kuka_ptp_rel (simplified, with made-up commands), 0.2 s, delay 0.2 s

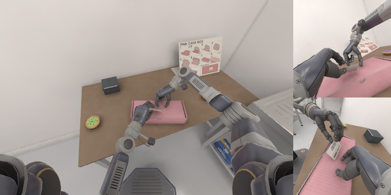R joints 27 66 -73 54 103 -88 -57, 503 -97 83, -36 3 -93, 7 100 0, 19, tips 17 23 124, 15 71 125, 6 43 74, -10 40 65, -21 39 59. L joints 30 -26 -48 111 40 -13 -41, 442 -30 123, 62 -48 -63, -69 5 -72, 12, tips 15 -38 124, 20 -64 125, 6 -67 126, -10 -40 66, -21 -39 60. Torso joints 577. Base. Head 0 50. Camera 108 0 634, 64 0 -77, 0 -100 0

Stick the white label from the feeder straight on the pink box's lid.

R: PTP_REL {A1 0.03, A2 0.03, A3 0.02, A4 0.00, A5 0.03, A6 -0.05, A7 -0.01}
R: GRIP(27.2)
R: SET_thumb({thumb_x -1.0, thumb_y -1.2, thumb_z 0.6})
R: SET_index({index_x 0.0, index_y 1.3, index_z 0.0})
L: PTP_REL {A1 1.16, A2 4.77, A3 0.76, A4 5.21, A5 -5.84, A6 -12.65, A7 5.09}
L: GRIP(11.8)
